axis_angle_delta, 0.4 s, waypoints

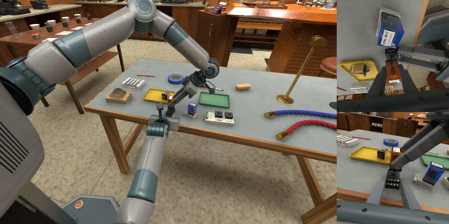R 478 478 20, 11 90 -42, 99 -12 0, 39. L 486 513 74, -63 7 -77, -11 -99 0, 34. Camera 526 -152 563, -7 77 -64, 100 8 -1

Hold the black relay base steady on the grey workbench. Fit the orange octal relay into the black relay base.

right position: -0.1 0.0 0.0; gripper: 0.0
left position: 0.0 -0.1 0.0; rotation: -0.04 0.99 0.10 0.1; gripper: 0.0
